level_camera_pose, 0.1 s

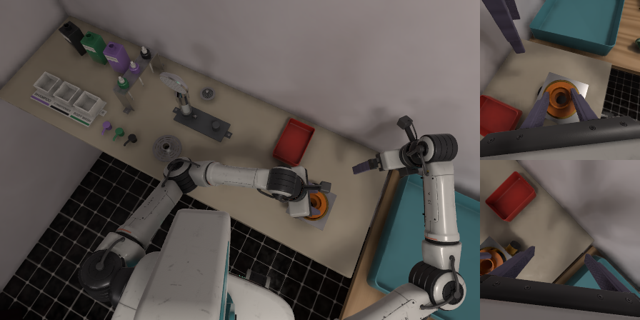R 435 855 297, -3 98 17, 99 0 17, 128. L 238 888 195, 51 86 1, 2 -1 -100, 55. Camera 992, 1 94 35, 100 -1 0
R609714324497598517599500517128 L560722299551586501502499400055

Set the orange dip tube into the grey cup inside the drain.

L560723299551586501502499400045
